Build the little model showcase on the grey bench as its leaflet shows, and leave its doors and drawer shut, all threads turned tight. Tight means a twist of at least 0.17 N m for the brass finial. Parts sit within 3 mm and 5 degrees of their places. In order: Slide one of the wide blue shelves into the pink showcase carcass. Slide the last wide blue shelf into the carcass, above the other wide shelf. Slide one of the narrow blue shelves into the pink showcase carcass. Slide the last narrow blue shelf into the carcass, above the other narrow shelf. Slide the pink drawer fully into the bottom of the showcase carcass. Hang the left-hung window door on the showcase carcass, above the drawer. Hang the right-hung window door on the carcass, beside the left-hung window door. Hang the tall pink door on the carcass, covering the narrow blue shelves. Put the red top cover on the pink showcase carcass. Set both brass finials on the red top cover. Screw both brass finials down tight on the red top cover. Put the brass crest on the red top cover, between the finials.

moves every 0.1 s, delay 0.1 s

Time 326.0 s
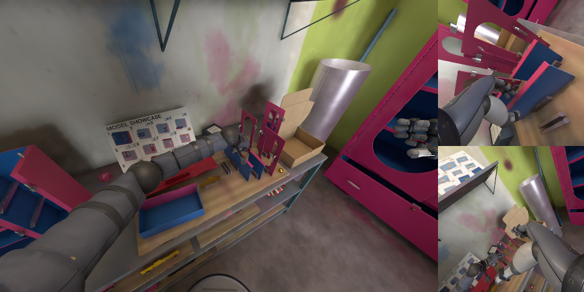C543 R594549306423533555559504581096t515488623i521606624m504606625r487607622l472604602e621609234 L524638386480591537412500452033t515477624i524429625m507428625r490460566l478461560e446592312

L499509502
hold
hold
hold
Lt500496500i500504500m500505500
hold
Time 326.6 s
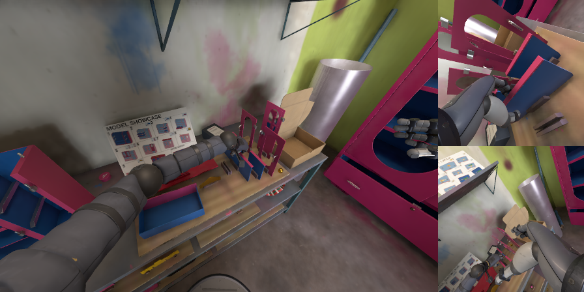C543 R594549306423533555559504581096t515488623i521606624m504606625r487607622l472604602e621609234 L523641386480591537412501452033t515477624i524429625m507429625r490460566l478461560e447593311

Lt500496500i500504500m500505500
Lt500497500i500504500m500505500
Lt500497500i500504500m500505500
Lt500497500i500504500m500505500
Lt499497500i500504500m500505500
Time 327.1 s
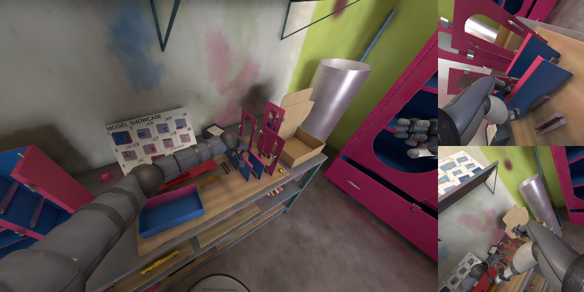C543 R594549306423533555559504581096t515488623i521606624m504606625r487607622l472604602e621609234 L523641386480591537412501452020t516472624i524436625m507437625r490460566l478461560e447593311

Lt499497500i500504500m500505500
Lt500496500i500505500m500505500
Lt500496500i500505500m500505500
Lt500496500i500505500m500505500
Lt500496500i500505500m500505500
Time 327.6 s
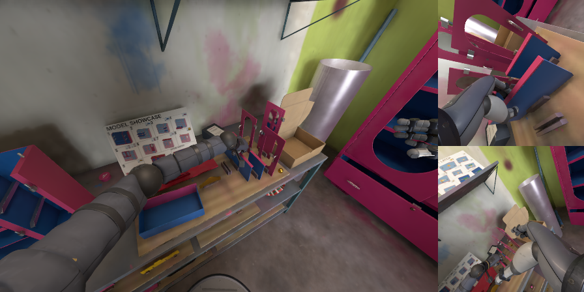C543 R594549306423533555559504581096t515488623i521606624m504606625r487607622l472604602e621609234 L523641386480591537412501452007t515466624i524443625m507445625r490460566l478461560e447593311

Lt500496500i500505500m500504500
Lt500496500i500505500m500501500
Lt501494498i499503499m499504498r500500499l501500499
Lt502480492i498508496m499510494r500500497l501500497
Lt504469484i496514492m498516490
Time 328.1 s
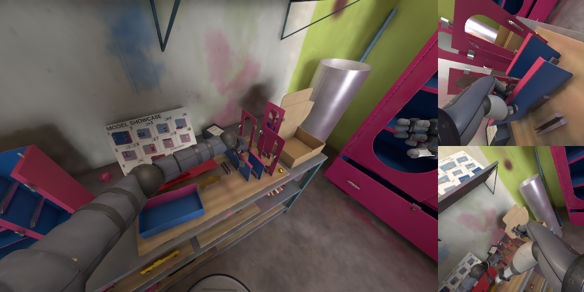C543 R594549306423533555559504581096t515488623i521606624m504606625r487607622l472604602e621609234 L523641386480591537412501452001t515464625i524448626m507447626r490460566l479461560e447593311

Lt504467483i496515492m498517490r500500497l501500497
L500500499i496516492m497518489r500500497l501500497
Lr500500497
Li499517492r500500497l500500498
Li496515493r500500497l500500498
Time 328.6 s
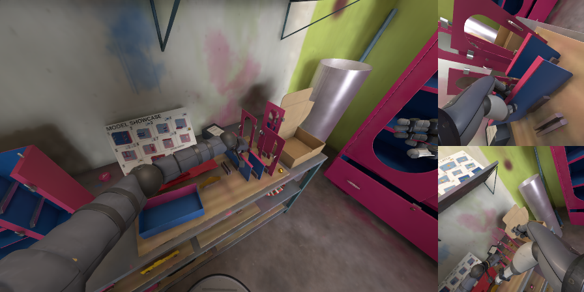C543 R594549306423533555559504581096t515488623i521606624m504606625r487607622l472604602e621609234 L524641386481591537412501452000t515461624i524449625m507448625r491460561l480461555e447593311

hold
L499498500i497516492r500499498l500499498
L499495500
L499490500
L500484500i493513494r499499499l500499499
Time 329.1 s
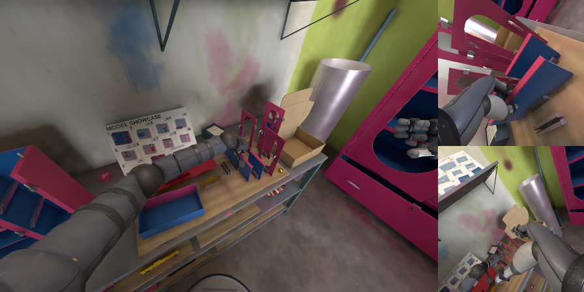C543 R594549306423533555559504581096t515488623i521606624m504606625r487607622l472604602e621609233 L523640386480591537412501452000t517462624i527450624m507449625r491460558l479460552e446592311

L499478498499500500500
L498473494498499499500
L496470489497497497500t503467483i496515493m498517490r500499499l500499499
L494468483496494495500
L491467477494492494500i499518491m498515491r500499499
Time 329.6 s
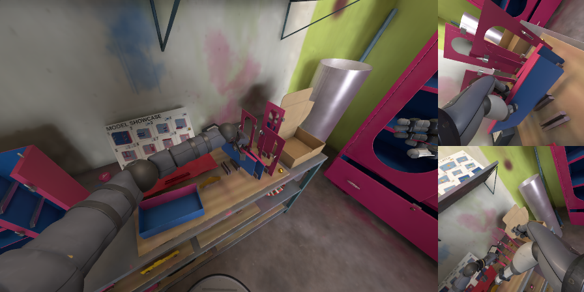C543 R594549306423533555559504581096t515488623i521606624m504606625r487607622l472604602e621609233 L522628383482593533414502449000t516461624i518448625m506451624r490459557l478459551e441589313

L489466472493492493500e479494501
L488466470492491492500t500468483i501519491m499513492r500498499e478495500
L488466469491490491500t499467483i498517492e480496499
L489468470491491491500
L490471474492492493500i496515493
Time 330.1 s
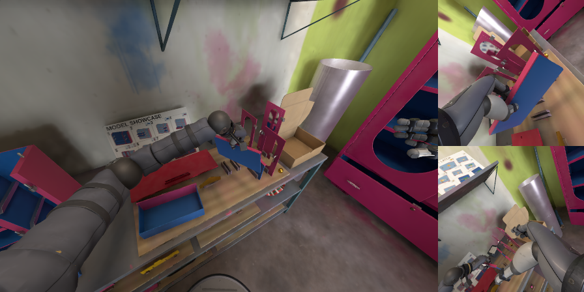C543 R594549306423533555559504581096t515488623i521606624m504606625r487607622l472604602e621609233 L517610367492598518424506435000t518462624i524448625m506450625r490457555l478458551e430587313

L492478480494494495500i495513493m498516490
L495485486496496496500
L497492492497497498500t500467483i500518491m498514491
L499497496i497516493
hold
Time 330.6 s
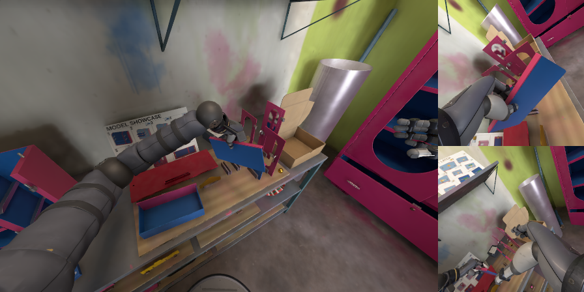C543 R594549306423533555559504581096t515488623i521606624m504606625r487607622l472604602e621609234 L514601359498599510431506428000t517462624i524449625m507450625r490457555l478458551e427586312

Li495513494m497516490
Li494510495
L500499500 B500500502
Li496513494 B500500510
B500500522
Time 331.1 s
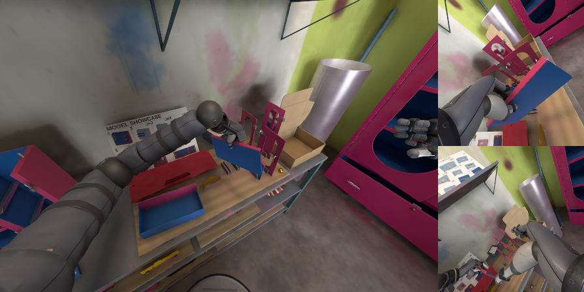C543 R594549306423533555559504581096t515488623i521606624m504606625r487607622l472604602e621609234 L514601359498599510431506428000t515461624i524448625m506449625r490457555l478458551e427586312

L498499500500500499500 B500500535
R497499501 B500500545
B500500554
B500500561
L499499500 B500500568
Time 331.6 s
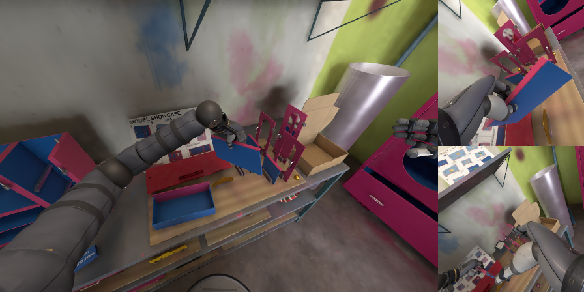C543 R594549307423533555559504581096t515488623i521606624m504606625r487607622l472604602e621608233 L514601359499599510431506428000t515462624i524448625m506449625r490457555l478458551e427586312

R499500500 B500500573
B500500576
B500500578
L499499499 B500500578
B500500576
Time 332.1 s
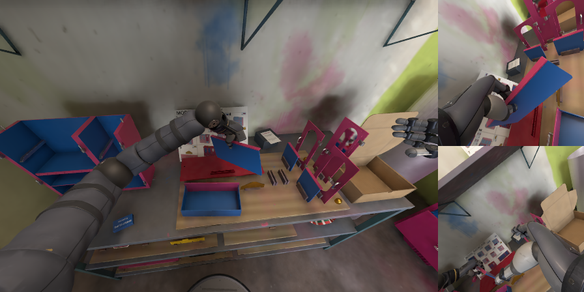C543 R594549307423533555559504581096t515488623i521606624m504606625r487607622l472604602e621608237 L513601359499600510431506428000t515462624i524448625m506449625r490457555l478458551e424586310

B500500572
B500500567
B500500560
R501500499 B500500551
L501498499 B500500541
